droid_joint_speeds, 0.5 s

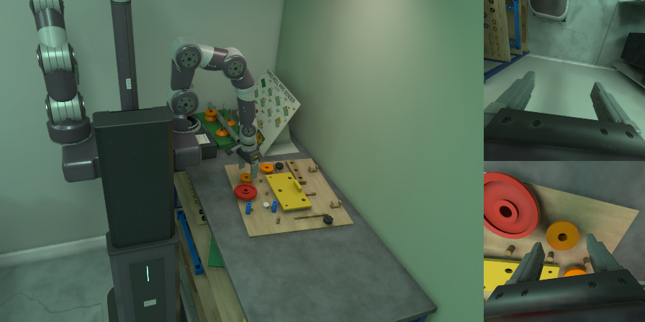R joints 92 4 88 77 19 7 -39, 58 -463 63, 3 -8 -100, 95 31 0, 70. L joints 4 6 9 113 0 52 -4, 386 208 366, 0 0 -100, 0 100 0, 94. Torso joints 904. Base. Camera -1200 84 1082, 75 -31 -58, -33 -94 8

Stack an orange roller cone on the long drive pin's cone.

[0.01, 0.19, 0.04, -0.14, 0.23, -0.09, -0.25, 0.25, 0.00, 0.01, -0.02, 0.00, 0.00, 0.01, 0.00, 0.00, -0.004, 0.000, 0.000, 0.000]
